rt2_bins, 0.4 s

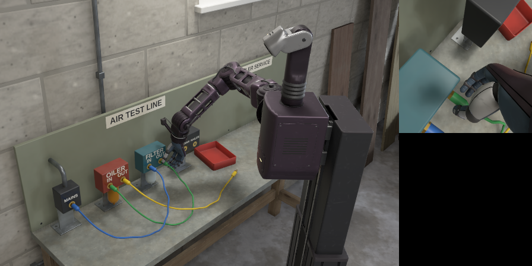R 422 -382 137, 57 33 -75, -49 -59 -64, 24, tips 13 21 104, 17 58 105, 3 58 105, -10 57 102, -24 58 92. Base. Camera 347 1103 1096, -3 -87 -48, -100 2 3

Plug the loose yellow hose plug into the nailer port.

0 118 128 138 126 127 128 160 128 127 128 128 130 128 128 131 128 128 130 128 128 131 128 128 128 128
